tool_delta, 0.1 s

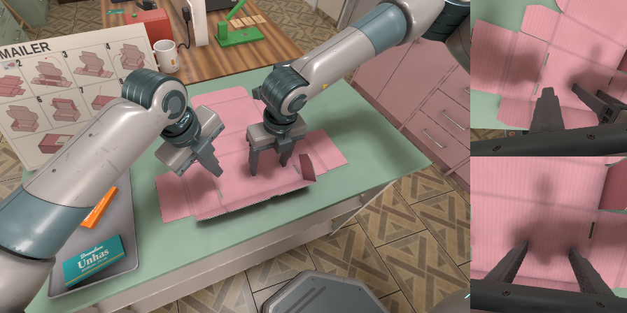R 94 538 346, 0 100 1, 94 0 33, 80. L -43 468 289, 27 96 12, 64 -27 72, 0. Base. Camera 552, 0 82 58, 100 0 0

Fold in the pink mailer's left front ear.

R500499513500500500500 L482478486511507480501
